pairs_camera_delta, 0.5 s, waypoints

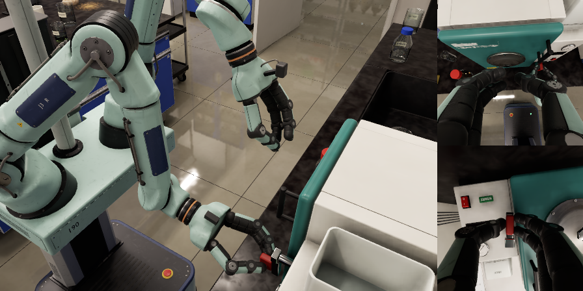R 95 248 801, 84 51 -19, 52 -68 51, 12, tips 0 -18 176, 15 16 177, -15 17 178. L 125 -19 781, 42 84 34, -53 53 -66, 16, tips 0 20 176, 15 -18 178, -15 -18 178. Camera 1694, 0 -77 -64

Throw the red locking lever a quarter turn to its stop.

R: position x=+9 y=-15 z=+7 rotation rx=+19.2 ry=+7.4 rz=-9.5 grip=-12 thumb thumb_x=+0 thumb_y=+14 thumb_z=-6 index index_x=+0 index_y=-8 index_z=-3 middle middle_x=+0 middle_y=-11 middle_z=-4 | L: position x=+0 y=+0 z=+0 grip=+1 thumb thumb_x=+0 thumb_y=+0 thumb_z=+0 index index_x=+0 index_y=+0 index_z=-1 middle middle_x=+0 middle_y=+0 middle_z=+0
